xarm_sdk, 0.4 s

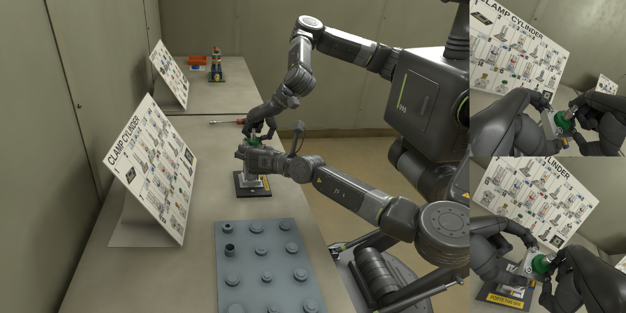R 523 -57 148, 0 -1 -100, 98 -20 0, 2, tips 17 34 105, 19 59 105, 6 43 69, -9 40 61, -21 40 55. L 543 -9 146, 0 -94 -34, -100 0 0, 52, tips 15 -14 124, 23 -80 125, 6 -80 126, -10 -43 56, -22 -42 51. Base. Camera 682 778 614, -9 -85 -53, -100 9 2
right.set_servo_cartesian([523.0, -57.2, 148.3, 179.8, 0.3, 78.7])
right.set_gripper_position(14)
right.move_thumb(17.1, 34.3, 105.5)
right.move_index(19.0, 58.7, 105.4)
right.move_middle(6.2, 43.1, 69.2)
right.move_ring(-9.4, 40.3, 60.9)
right.move_little(-21.2, 40.2, 55.0)
left.set_servo_cartesian([543.4, -8.9, 146.0, 179.7, -70.1, -90.0])
left.set_gripper_position(458)
left.move_thumb(15.1, -13.6, 124.3)
left.move_index(23.3, -80.2, 125.3)
left.move_middle(6.1, -80.4, 125.6)
left.move_ring(-10.0, -42.6, 55.9)
left.move_little(-21.8, -41.8, 50.8)
base.move(0.0, 0.0, 0.0)

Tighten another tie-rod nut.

right.set_servo_cartesian([523.0, -57.2, 147.7, 180.1, 0.0, 64.2])
right.set_gripper_position(0)
right.move_thumb(18.1, 39.3, 103.6)
right.move_index(18.8, 55.9, 105.8)
right.move_middle(6.3, 42.8, 69.6)
right.move_ring(-10.0, 40.0, 61.4)
right.move_little(-20.3, 39.9, 55.9)
left.set_servo_cartesian([543.1, -9.3, 145.8, 179.7, -70.2, -90.0])
left.set_gripper_position(327)
left.move_thumb(17.6, -50.6, 114.3)
left.move_index(21.8, -60.8, 121.5)
left.move_middle(5.6, -62.6, 121.3)
left.move_ring(-10.5, -42.1, 56.5)
left.move_little(-21.1, -41.0, 51.4)
base.move(0.2, -0.1, 0.0)
